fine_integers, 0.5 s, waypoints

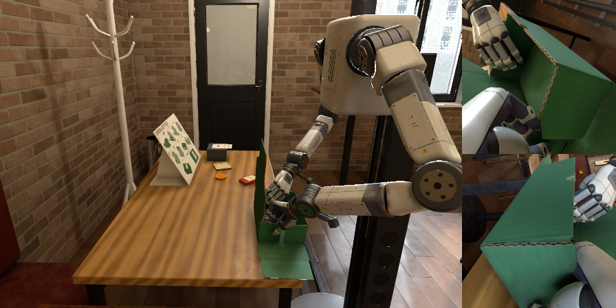R 290 -97 831, 69 6 -72, 1 100 10, 4, tips 13 35 123, 22 53 124, 4 56 124, -12 57 121, -27 58 109. L 295 134 848, 52 -5 -85, 9 100 -1, 0, tips 16 -42 123, 21 -55 125, 4 -54 124, -13 -52 122, -28 -52 109. Base. Camera 418 993 1413, 2 -94 -33, -100 -2 0
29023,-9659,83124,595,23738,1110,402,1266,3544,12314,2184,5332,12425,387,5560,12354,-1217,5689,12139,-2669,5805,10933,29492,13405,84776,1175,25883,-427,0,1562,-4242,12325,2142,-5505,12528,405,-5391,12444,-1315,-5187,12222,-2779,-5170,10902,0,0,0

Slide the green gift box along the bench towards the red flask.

29038,-9643,82754,605,23688,1220,0,1697,6439,11015,2012,4152,11861,423,5043,12089,-1175,5338,12026,-2735,5449,10854,29182,13575,85080,555,25396,-136,157,1502,-3919,12373,1985,-5802,12558,399,-5749,12478,-1322,-5529,12236,-2774,-5490,10898,4,10,0
